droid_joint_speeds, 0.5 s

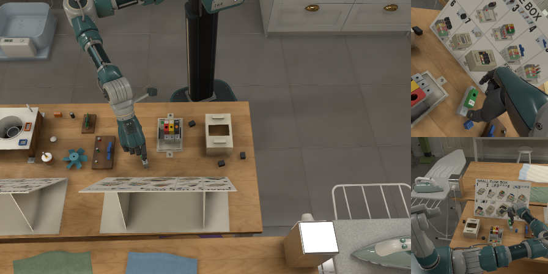R joints 38 91 -48 99 81 -44 15, 497 -474 85, 0 1 -100, 100 -4 0, 46, tips 15 5 125, 15 88 126, 6 44 74, -10 40 66, -21 40 59. Torso joints 694. Base. Camera 1096 -512 1172, -44 21 -87, 38 92 2

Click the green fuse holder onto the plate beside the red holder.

[-0.03, -0.03, -0.02, -0.03, -0.03, 0.04, -0.01, 0.58, 0.000, 0.007, 0.000, 0.000, -0.008, 0.000, 0.000, 0.000, 0.000, 0.000, 0.000, 0.000, 0.000, 0.000, 0.000, 0.000, 0.000, 0.000, 0.000]
